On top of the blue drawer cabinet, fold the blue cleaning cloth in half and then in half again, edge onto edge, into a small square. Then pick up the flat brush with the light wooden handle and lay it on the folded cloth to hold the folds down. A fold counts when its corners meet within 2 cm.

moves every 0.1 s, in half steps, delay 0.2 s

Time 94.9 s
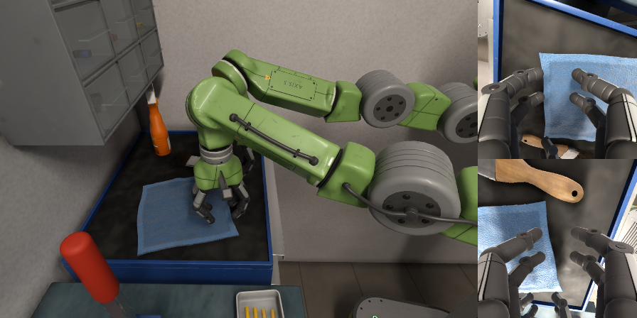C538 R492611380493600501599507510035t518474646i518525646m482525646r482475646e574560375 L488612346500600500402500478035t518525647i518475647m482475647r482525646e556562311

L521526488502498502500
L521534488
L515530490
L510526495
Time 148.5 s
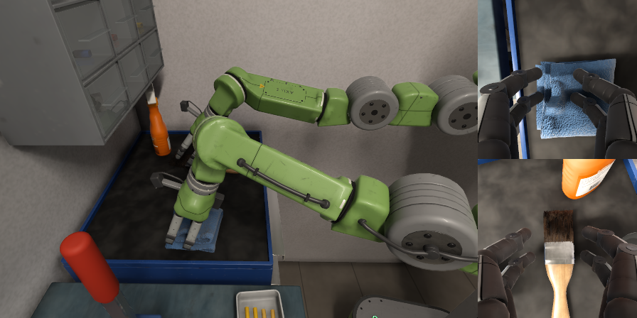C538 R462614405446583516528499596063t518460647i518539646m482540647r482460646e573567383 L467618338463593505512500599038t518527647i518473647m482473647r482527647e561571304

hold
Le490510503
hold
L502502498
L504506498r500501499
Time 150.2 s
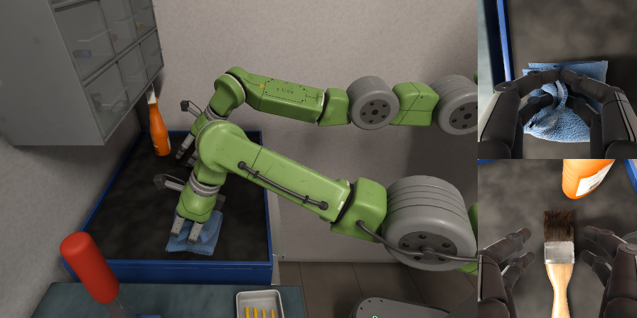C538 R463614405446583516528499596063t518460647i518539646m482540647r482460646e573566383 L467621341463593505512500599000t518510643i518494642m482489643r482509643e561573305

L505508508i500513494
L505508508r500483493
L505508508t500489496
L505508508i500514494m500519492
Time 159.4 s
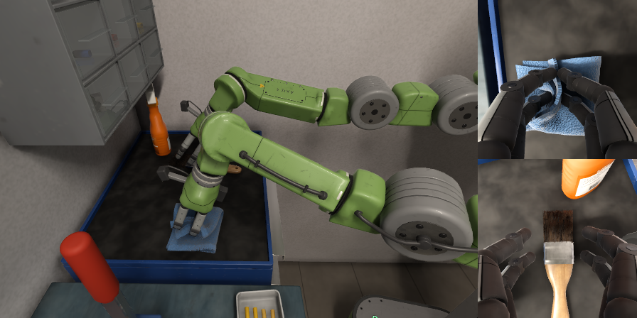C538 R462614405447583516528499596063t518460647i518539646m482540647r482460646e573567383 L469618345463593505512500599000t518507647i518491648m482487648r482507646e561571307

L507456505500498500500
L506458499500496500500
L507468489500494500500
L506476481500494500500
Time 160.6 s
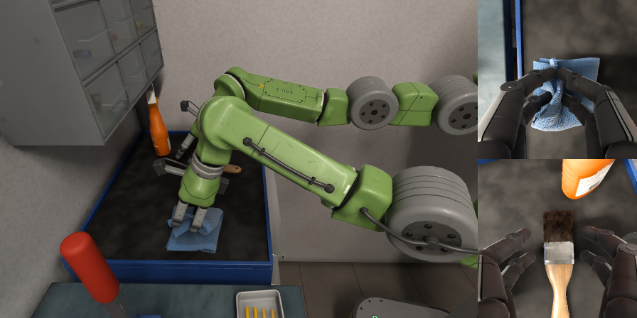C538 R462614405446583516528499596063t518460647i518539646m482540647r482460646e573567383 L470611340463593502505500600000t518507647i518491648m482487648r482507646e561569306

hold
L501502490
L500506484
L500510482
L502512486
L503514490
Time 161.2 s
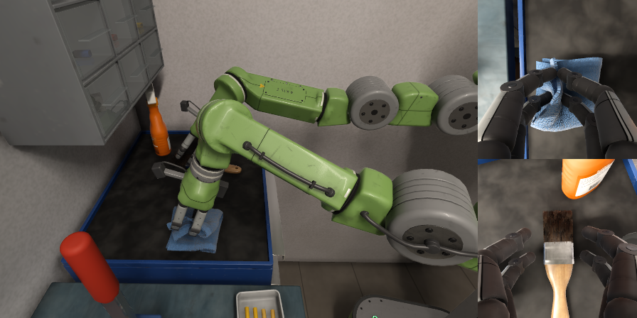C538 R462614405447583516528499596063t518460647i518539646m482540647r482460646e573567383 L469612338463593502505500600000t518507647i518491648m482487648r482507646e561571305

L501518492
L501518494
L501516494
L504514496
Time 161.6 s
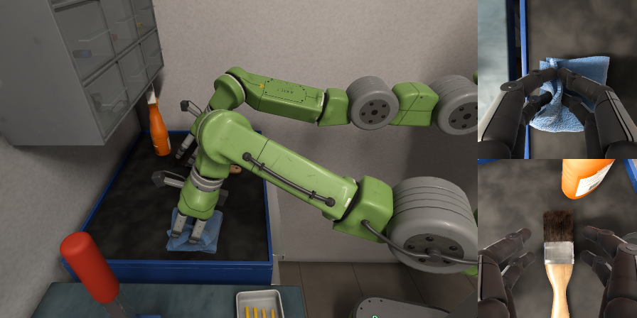C538 R462614405446583516528499596063t518460647i518539646m482540647r482460646e573567383 L469616336463593502505500600000t518507647i518491648m482487648r482507646e562573304

L504512498
L504508500
hold
hold
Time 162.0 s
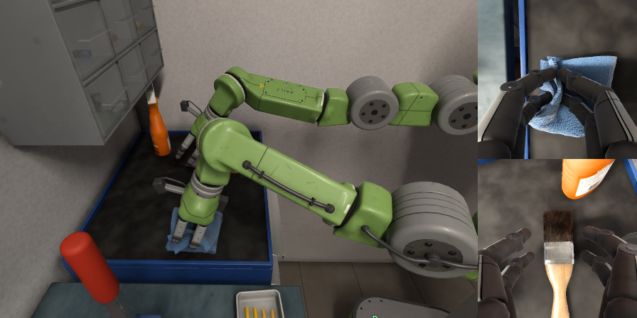C538 R462614405446583516528499596063t518460647i518539646m482540647r482460646e573567383 L469619336463593502505500600000t518507647i518491648m482487648r482506646e562574303

hold
L502500496t500483491i500526486m500527487r500478488
L501500494t500492495i500514492m500516493r500489494
L503498492t500503498i500499497m500503497r500503499
L503498492t500502499i500499499m500504499r500502500
L501500492t500507500i500493500m500498499r500507501
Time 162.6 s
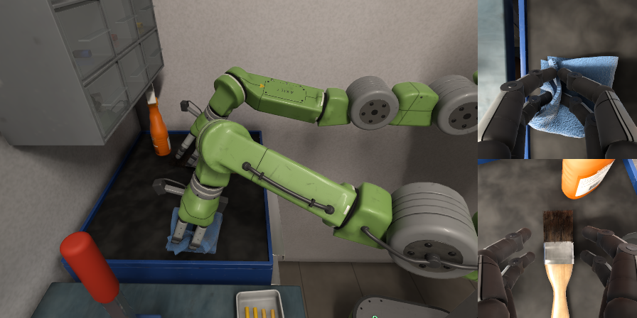C538 R462614405446583516528499596063t518460647i518539646m482540647r482460646e573567383 L469619335463593502505500600000t518508647i518492647m482487648r482508646e562575303

L501498494m500499499
L501498494t500509500i500491500m500493499r500511500
L501498494t500502500i500498500m500497499r500507500
L501498494t500505500i500494500m500493500r500512500
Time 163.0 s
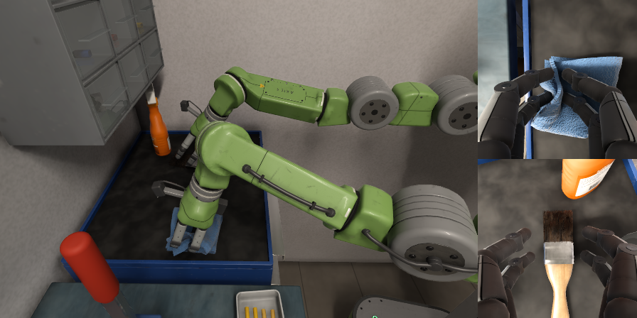C538 R462614405446583516528499596063t518460647i518539646m482540647r482460646e573567383 L469619334463593502505500600013t518515646i518485647m482486646r482513647e562575302

L503498494t500505500i500494500m500494500r500512500
Lr500511500
L502498496
L502492496
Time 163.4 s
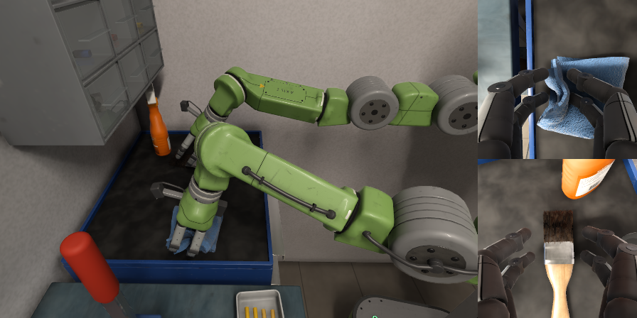C538 R462614405447583516528499596063t518460647i518539646m482540647r482460646e573567383 L469619333463593502505500600026t518521646i518479647m482478646r482525646e562575302

L502484496r500501501
L501476494r500499501
L503474494r500495500
L504468496r500494500
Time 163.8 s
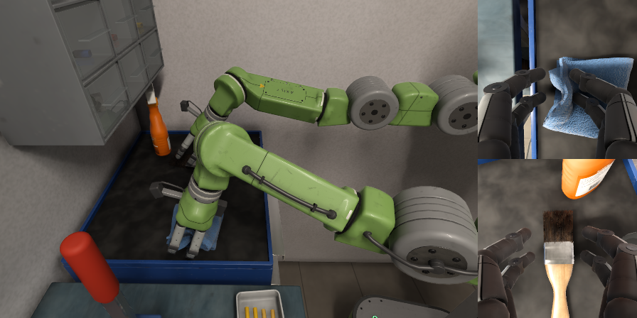C538 R462614405447583516528499596063t518460647i518539646m482540647r482460646e573567383 L469617332463593502505500600030t518523646i518477647m482477646r482530646e562574301

L502464496
L502464496r500497500
L504470496
hold
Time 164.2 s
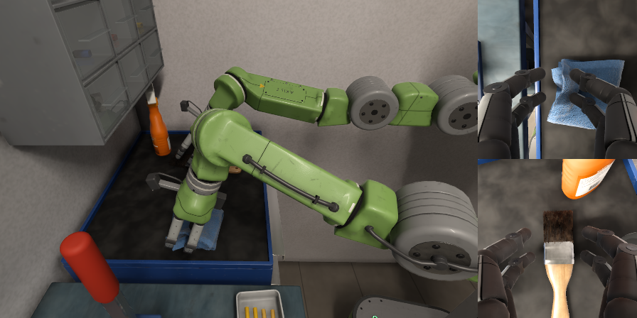C538 R462614405446583516528499596063t518460647i518539646m482540647r482460646e573567383 L468610331463593502505500600030t518523646i518477647m482477646r482524647e561571301

L502492498
hold
hold
L501502508500502496500t500498500i500503500m500502500r500497500
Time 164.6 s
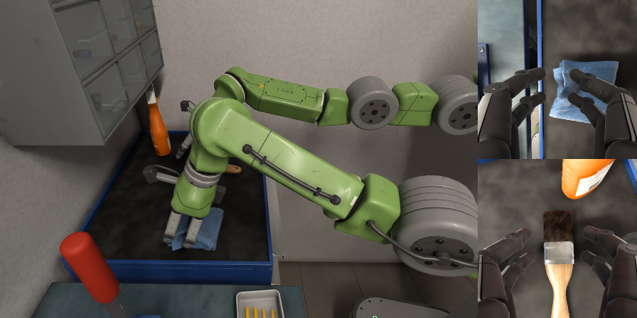C538 R462614405447583516528499596063t518460647i518539646m482540647r482460646e573567383 L468607331463593502505500600030t518523646i518477647m482477646r482523646e561570301

L498504516499502492500t500495500i500505500m500504500r500495500
L494504521499504490500i500505500
L494506519499504490500t500495500i500505500m500504500r500495500
L498510514499504492500t500495500i500505500m500504500r500495500
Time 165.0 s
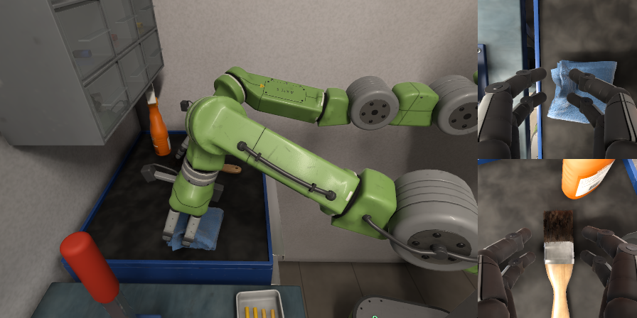C538 R462614405446583516528499596063t518460647i518539646m482540647r482460646e573567383 L468608333467594502506500600023t518519646i518480647m482479646r482520647e558565303

L501516510499502494500t500495500i500505500m500504500r500495500
L502520500t500495500i500505500m500504500r500495500
L501522494t500495500i500505500m500504500r500495500
L503524490t500495500i500505500m500504500r500495500
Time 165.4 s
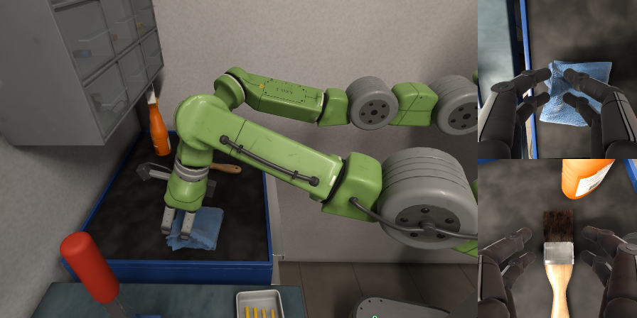C538 R462614405446583516528499596063t518460647i518539646m482540647r482460646e573567383 L466611337472596502509501600011t518513646i518486647m482484646r482514647e555560305

L503520490t500495500i500505500m500504500r500495500
L503520488t500495500i500505500m500504500r500495500
L503516488t500505500i500497500m500500501r500503500
L503500488t500512500i500490500m500493500r500510500
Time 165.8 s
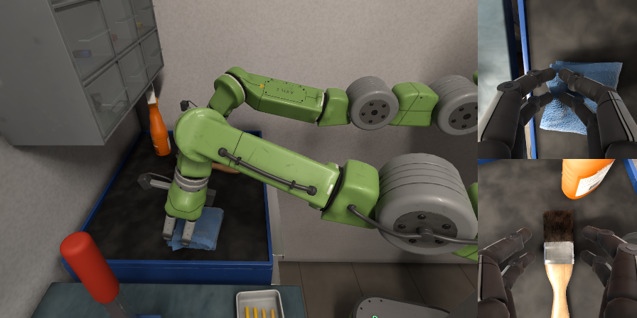C538 R462614405446583516528499596063t518460647i518539646m482540647r482460646e573567383 L466616335472596502509501600000t518507646i518492647m482488646r482509647e555564304

L503478490t500517500i500485500m500487500r500518499
L503464488t500513500i500486500m500487500r500519499
L502462484r500510500
L502464484t500503500m500496500r500503501
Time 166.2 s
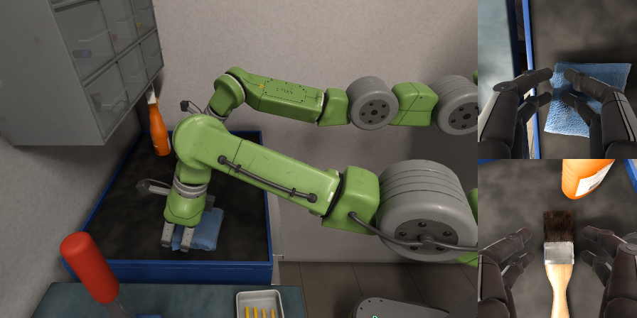C538 R462614405447583516528499596063t518460647i518539646m482540647r482460646e573567383 L466615333472596502508500600023t518521647i518481647m482480647r482520646e555563303

L502470484r500499501
L503482490r500498500
hold
hold
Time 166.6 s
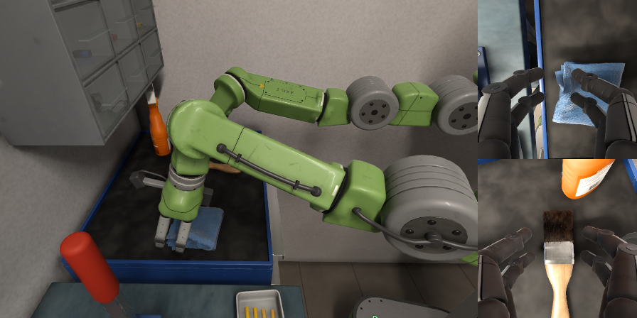C538 R462614405446583516528499596063t518460647i518539646m482540647r482460646e573567383 L466609330472596502508500600034t518525647i518475647m482474647r482527647e555561301

hold
hold
hold
L506496497
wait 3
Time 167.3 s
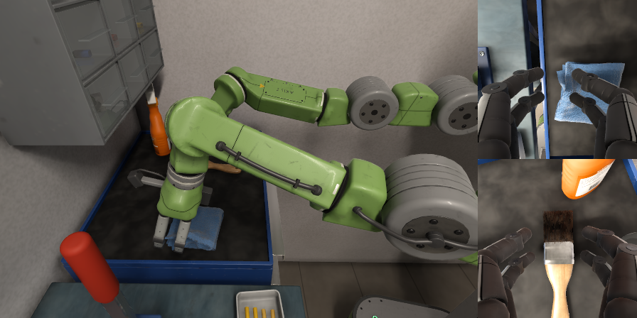C538 R462614405447583516528499596063t518460647i518539646m482540647r482460646e573567383 L466608330472596502509501600035t518525647i518475647m482474647r482526647e555561301

L505508511503502506500t500498499i500503499m500503499r500498499
L509516523503504512500t500493498i500510497m500510497r500490497
L511524527502506514500t500498500i500503500m500502500r500498500
L509522525501506512500t500494499i500509498m500509498r500491498
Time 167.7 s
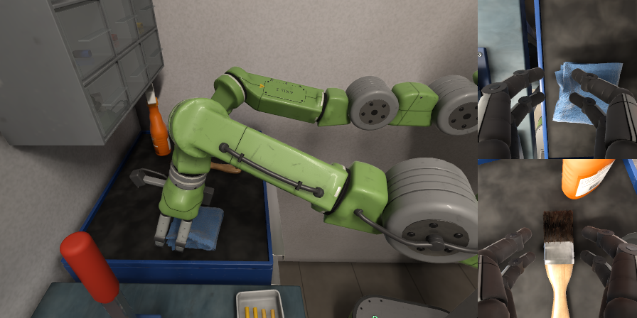C538 R462614405447583516528499596063t518460647i518539646m482540647r482460646e573567383 L466610332469595503510500600029t518523646i518478646m482478646r482523645e557565302

L506526517501504508500t500502501i500496501m500497501r500503501
L503526510i500496501r500503501
L504526504
L504522500t500498500i500500501m500500501r500499501
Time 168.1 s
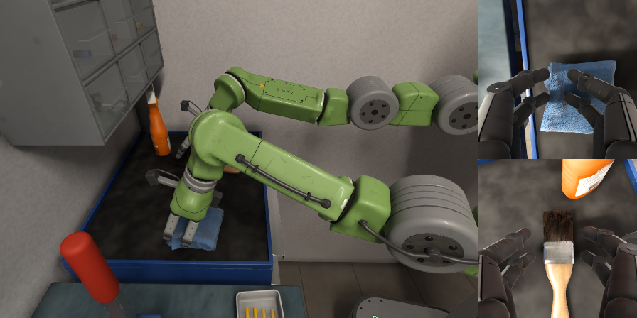C538 R462614405446583516528499596063t518460647i518539646m482540647r482460646e573567383 L467615336463593505513500599026t518522646i518479646m482480646r482521646e560572303

L504514502t500496499i500506499m500505499r500495499
L504502504t500499500i500502500m500501500r500499500
L505498506
L503498506t500496499i500506498m500506498r500494498
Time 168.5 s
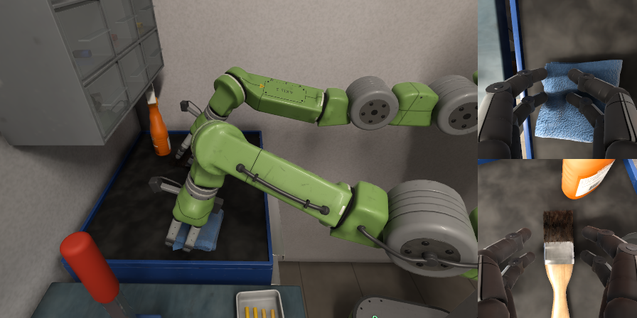C538 R462614405446583516528499596063t518460647i518539646m482540647r482460646e573567383 L467619337463593505513500599022t518520646i518481646m482480646r482520646e561573303

L503498506t500499501i500502501m500501501r500500501
L505500506t500494501i500503501m500506501r500495501
L505500506t500497501i500503501m500503501r500498501
L505500506t500495500i500505500m500505500r500496501
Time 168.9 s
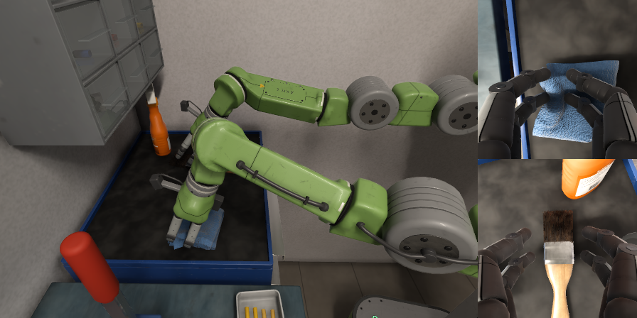C538 R462614405447583516528499596063t518460647i518539646m482540647r482460646e573567383 L467619338463593505513500599018t518518647i518483647m482482647r482517646e560573304

L505500506t500494500i500506500m500506500r500496501
L505500506i500505500r500495500
Lt500494500i500506500m500506500r500494500
Lt500494500i500506500m500507500r500494500
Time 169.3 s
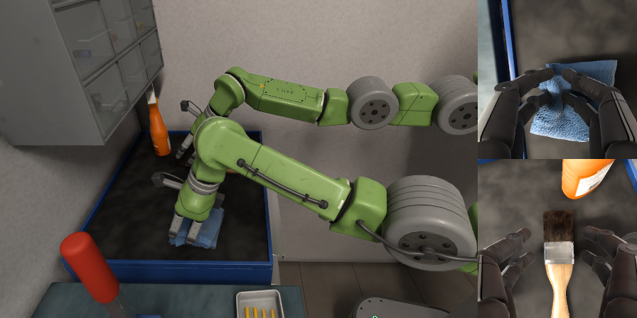C538 R462614405446583516528499596063t518460647i518539646m482540647r482460646e573567383 L467619340463593505513500599005t518510647i518489647m482487647r482512647e560572305

Lt500494500i500506500m500508499r500494500
Lt500494499i500506499m500509498r500493499
Lt500494499i500507499m500505498r500496499
Lt500493497i500510496m500513495r500489496
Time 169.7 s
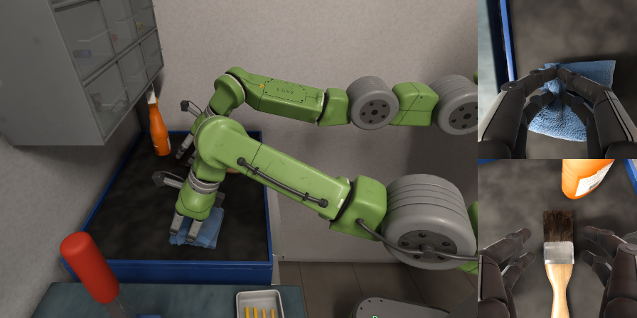C538 R462614405446583516528499596063t518460647i518539646m482540647r482460646e573567383 L467619340463593505513500599000t518505648i518493648m482488649r482510648e560572305

Lt500487493i500519490m500522490r500480490
Lt500481490i500528484m500530484r500472485
Lt500481489i500528483m500531483r500471484
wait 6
L502488502
L501478506
L501472508
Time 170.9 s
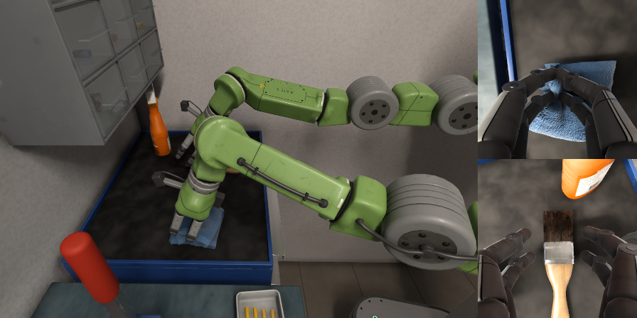C538 R462614405446583516528499596063t518460647i518539646m482540647r482460646e573567383 L467618340463593505513500599000t518503647i518494648m482490648r482509648e560572305

L501476510500498502500
L502478514
L504484516
L505492510
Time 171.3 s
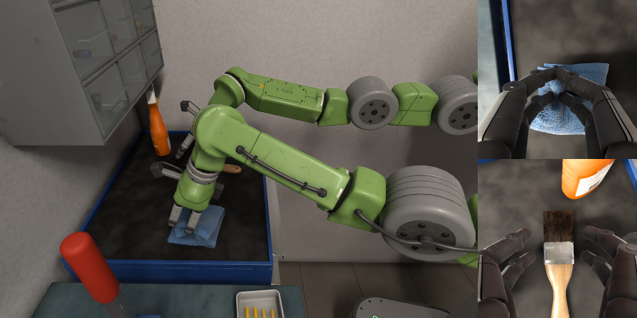C538 R462614405447583516528499596063t518460647i518539646m482540647r482460646e573567383 L467613343462593505512500599000t518503647i518494648m482490648r482509648e560569307

L504498504
hold
L502498498
hold
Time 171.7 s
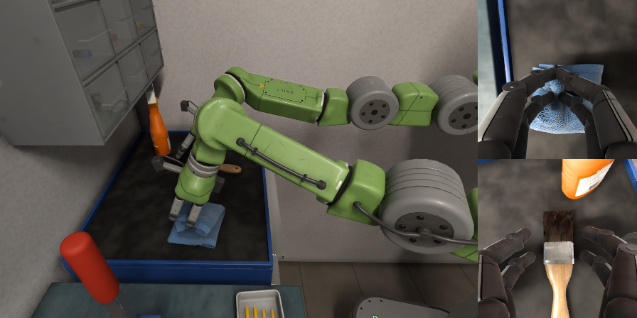C538 R462614405447583516528499596063t518460647i518539646m482540647r482460646e573567383 L467613344462593505512500599000t518503647i518494648m482490648r482509648e560568307

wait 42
L503496492
L502496484
L500500480
L500502482500498500500
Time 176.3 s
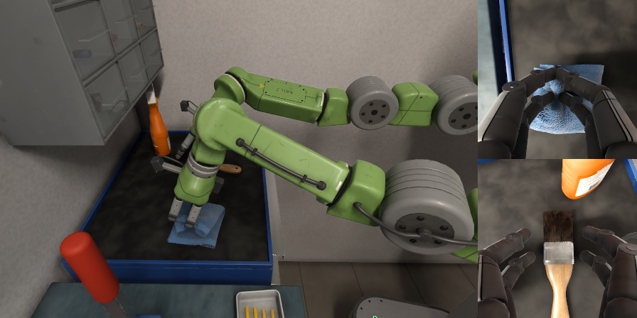C538 R462614406446583516528499596063t518460647i518539646m482540647r482460646e573567383 L467612343462593505512500599000t518503647i518494648m482490648r482509648e560568307

L500504484500496500500
L501506488500494500500
L501504492
L504500496
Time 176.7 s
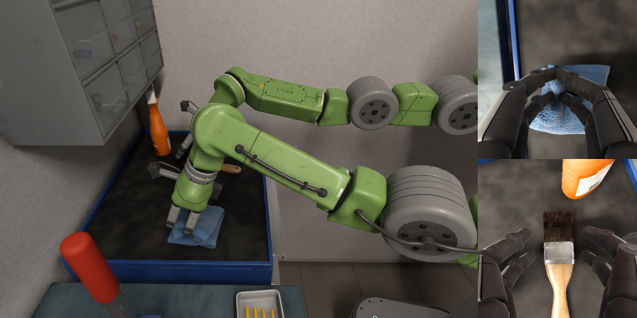C538 R462614405447583516528499596063t518460647i518539646m482540647r482460646e573567383 L466614340462593504509500600000t518503647i518494648m482490648r482509648e559569305

hold
hold
hold
hold
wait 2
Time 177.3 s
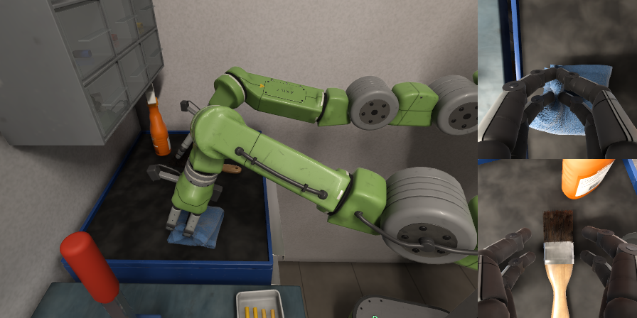C538 R462614405446583516528499596063t518460647i518539646m482540647r482460646e573567383 L466614339462593503509500600000t518503647i518494648m482490648r482509648e560569305

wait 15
L502498496
hold
L504498498t500482490m500529484
Lt500490493i500519489m500521488r500481489
Lt500505498i500501496m500504495r500497496
Lt500515500i500488499m500491498r500509499
Lt500514501i500486500m500489499r500511500
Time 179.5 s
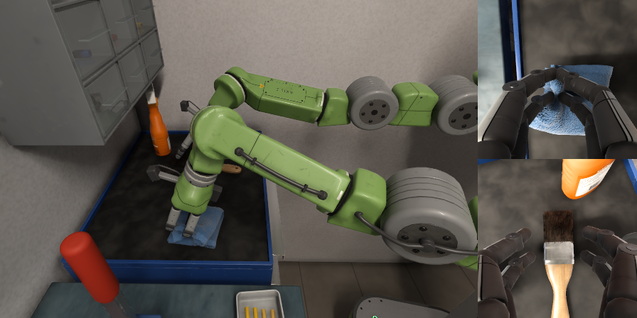C538 R462614405447583516528499596063t518460647i518539646m482540647r482460646e573567383 L466614339462593503509500600000t518505647i518494647m482490648r482509647e560569305

Lt500510501m500490500r500511500
Lm500495500r500506500
Lm500499500r500501500
hold
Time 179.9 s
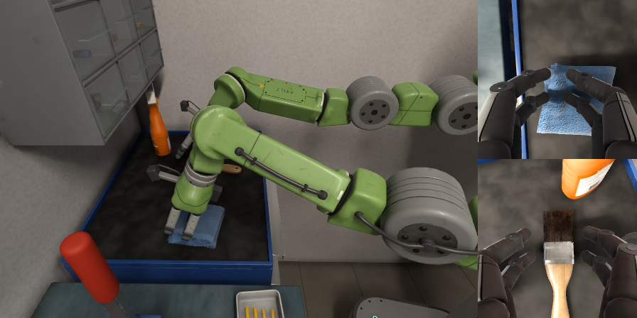C538 R462614405447583516528499596063t518460647i518539646m482540647r482460646e573567383 L466614339462593503509500600022t518519647i518482646m482480646r482520646e560569305

L503498490
L500496480
L499494474
L501490476
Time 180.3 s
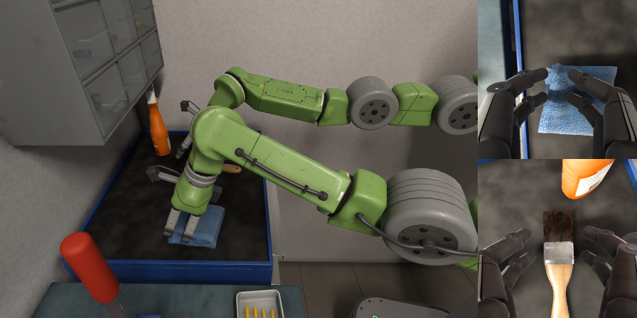C538 R462614406446583516528499596063t518460647i518539646m482540647r482460646e573567383 L466614337462593503509500600023t518520647i518480647m482479646r482520646e560570304

L502478482
L503466490
L501466494
L502474496
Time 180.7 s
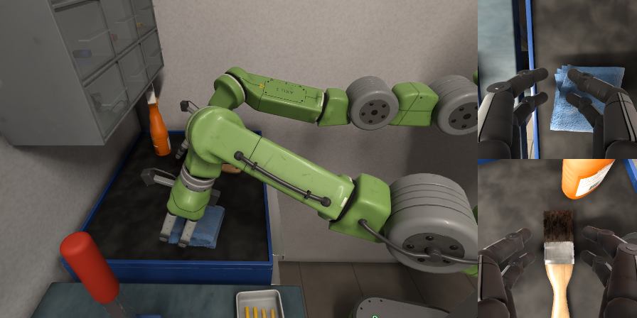C538 R462614405447583516528499596063t518460647i518539646m482540647r482460646e573567383 L466610334462593504509500600023t518520647i518480647m482479646r482520646e559569302

L504486498
hold
hold
hold
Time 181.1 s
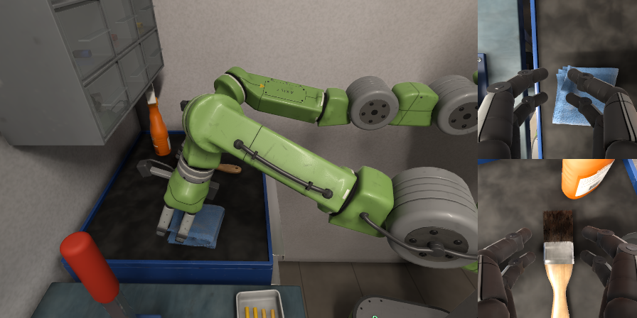C538 R462614405447583516528499596063t518460647i518539646m482540647r482460646e573567383 L465606333462593503509500600023t518520647i518480647m482479646r482520646e559567302

L504502514500502496500t500495500i500505500m500504500r500496500
L505506528499504494500
L504508536499506494500t500495500i500505500m500504500r500496500
L506512536499506492500t500495500i500505500m500504500r500496500
L506512536499506492500t500495500i500505500m500504500r500496500
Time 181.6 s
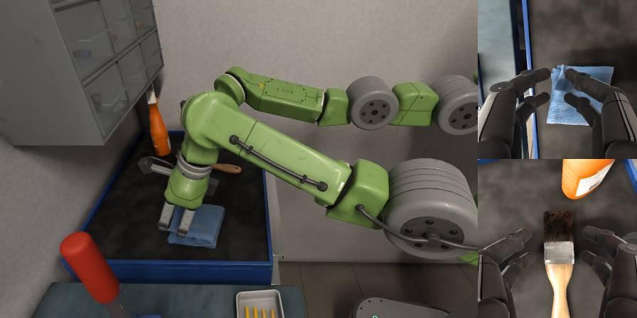C538 R462614405446583516528499596063t518460647i518539646m482540647r482460646e573567383 L466608338466594504511500599014t518515647i518485647m482483646r482516646e557563305

L506512534499506494500t500495500i500505500m500504500r500496500
L505514524500504496500t500495500i500505500m500504500r500495500
L505518511t500495500i500505500m500504500r500495500
L506524501t500495500i500505500m500504500r500495500
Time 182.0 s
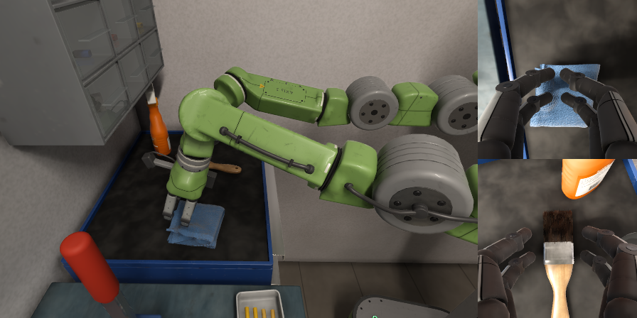C538 R462614405446583516528499596063t518460647i518539646m482540647r482460646e573567383 L466612346471596504515500599001t518508647i518491647m482488646r482511646e554557309

L504526496t500497500i500504500m500504500r500495500
L503524494m500504500r500495500
L503522492t500498499i500504499m500505500r500496500
L505516487t500494499i500507499m500505500r500495500
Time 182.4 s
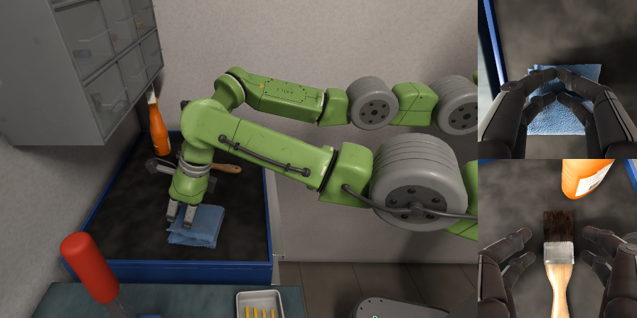C538 R462614405446583516528499596063t518460647i518539646m482540647r482460646e573567383 L466617345471596504515500599000t518506648i518493648m482492647r482506647e554559309

L504508483m500506500r500494500
L504502479m500507499r500494499
L504502479t500493496i500511495m500508496r500490495
L502502478t500486493i500521490m500518491r500480490
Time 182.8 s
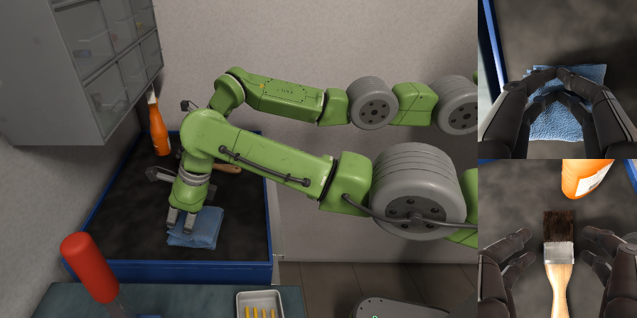C538 R462614406446583516528499596063t518460647i518539646m482540647r482460646e573567383 L466619343471596504515500599000t518505648i518493649m482494648r482506649e555562308

L502502478t500480489i500529483m500526485r500472484
L502502478t500479489i500530482m500527484r500471483
L504502479i500530482
L502500480
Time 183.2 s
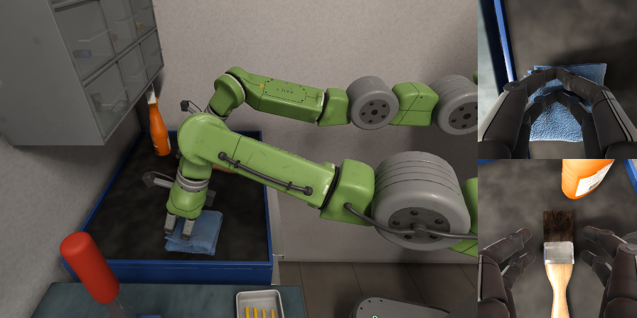C538 R462614405446583516528499596063t518460647i518539646m482540647r482460646e573567383 L465619339471596504515500599000t518504648i518494648m482495647r482505648e555564305

L502500480r500472483
L502490484t500490493i500519488m500516490r500483489
L503480488t500508498i500498496m500496497r500504497
L503474490t500517499i500482499m500481500r500519499
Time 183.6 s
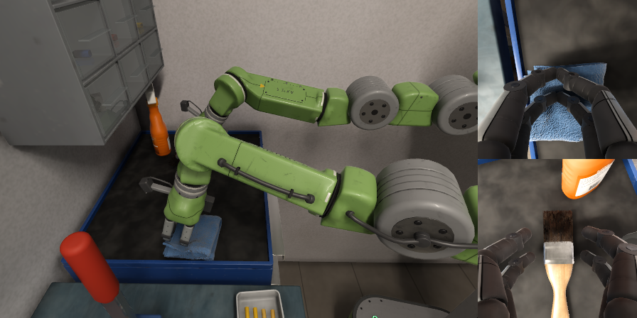C538 R462614405446583516528499596063t518460647i518539646m482540647r482460646e573567383 L465618336471596504515500599000t518504647i518494648m482495647r482505648e555565304

L505468487t500517500i500480500m500481501r500520500
L506466483t500514501i500484501
L506464481m500493500
L506468481t500503500
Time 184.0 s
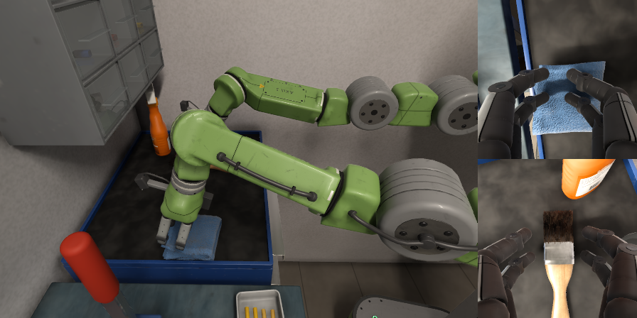C538 R462614405447583516528499596063t518460647i518539646m482540647r482460646e573567383 L465612333471596504515500599032t518524647i518476647m482476647r482524647e555563302

L506476483
L505486489
hold
L504498500
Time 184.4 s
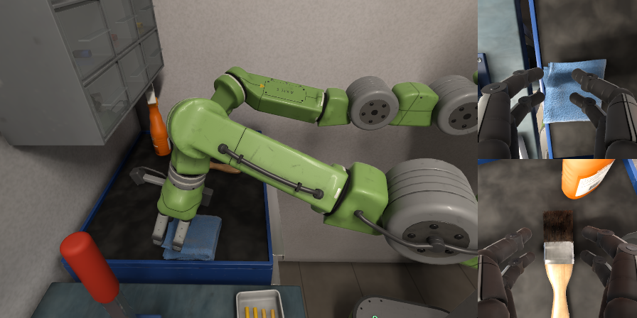C538 R462614405447583516528499596063t518460647i518539646m482540647r482460646e573567383 L466608330471596504515500599035t518525647i518475647m482475647r482526647e556562301

hold
L504498502t500497500i500503500m500503500r500497500
L505504510500498496500t500495500i500505500m500505500r500495500
L508508517499498494500t500495500i500505500m500505500r500495500
L508512521499496492500t500495500i500505500m500505500r500495500
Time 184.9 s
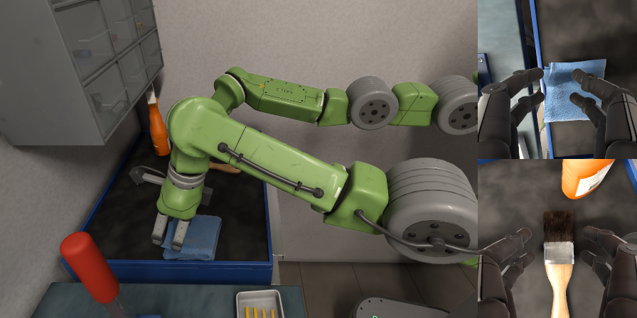C538 R462614405447583516528499596063t518460647i518539646m482540647r482460646e573567383 L466608331471596504515500599032t518524647i518476647m482476647r482524647e555561302

L508516519499496492500t500495500i500505500m500505500r500495500
L506518515t500495500i500505500m500505500r500495500
L505524510t500495500i500505500m500505500r500495500
L505526506t500495500i500505500m500505500r500495500
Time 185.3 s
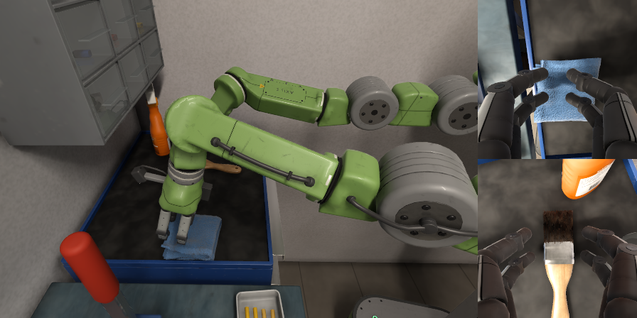C538 R462614405447583516528499596063t518460647i518539646m482540647r482460646e573567383 L466611335477597503513500599019t518517647i518482647m482482647r482518647e553557304

L504526502t500495500i500505500m500505500r500495500
L502524502t500495500i500505500m500505500r500495500
L504522502t500495500i500505500m500505500r500495500
L509512509t500495500i500505500m500505500r500495500
